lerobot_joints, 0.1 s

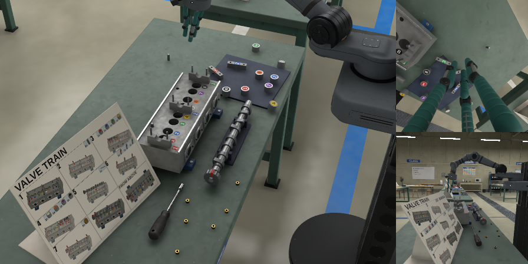R joints 1 19 56 60 -14 62 55, 725 -167 205, 18 -2 -98, 98 -4 18, 23. Torso joints 861. Base. Camera 61 1521 1320, 26 -70 -66, -94 -35 1
{"j1.pos": 0.6, "j2.pos": 18.7, "j3.pos": 56.4, "j4.pos": 60.2, "j5.pos": -14.1, "j6.pos": 62.5, "j7.pos": 54.5, "grip.pos": 18, "t1.pos": 860.6, "forward.pos": 0.0, "left.pos": 0.0, "turn_left.pos": 0.0}

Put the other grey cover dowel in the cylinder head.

{"j1.pos": 0.8, "j2.pos": 18.5, "j3.pos": 55.8, "j4.pos": 60.2, "j5.pos": -14.3, "j6.pos": 63.1, "j7.pos": 54.4, "grip.pos": 18, "t1.pos": 836.0, "forward.pos": 0.0, "left.pos": 0.1, "turn_left.pos": 0.0}
